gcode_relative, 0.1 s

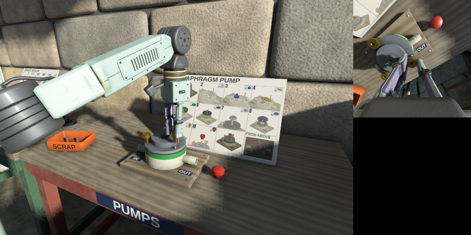R 480 -434 145, 0 0 -100, -55 -84 0, 22. Base. Camera 7 -710 372, 82 47 -33, 49 -87 -1

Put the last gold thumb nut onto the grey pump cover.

G91 G1 X0.3 Y-0.3 Z-2.2 A-0.1 B0.0 C0.8 S16.4
